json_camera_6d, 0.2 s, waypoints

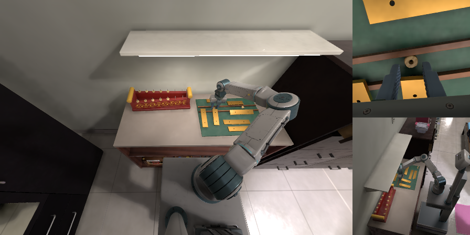R 310 -85 954, 0 56 83, 100 3 -2, 32. Base. Camera 774, 0 -57 -82
{"arm": {"position": [0.310, -0.085, 0.954], "rotation": [0.037, -0.828, 0.559, 0.999, 0.028, -0.025], "gripper": 0.032}, "base": [0.000, 0.000, 0.000]}

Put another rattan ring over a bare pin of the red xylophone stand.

{"arm": {"position": [0.310, -0.076, 0.966], "rotation": [0.041, -0.830, 0.556, 0.999, 0.030, -0.030], "gripper": 0.032}, "base": [0.000, 0.000, 0.000]}
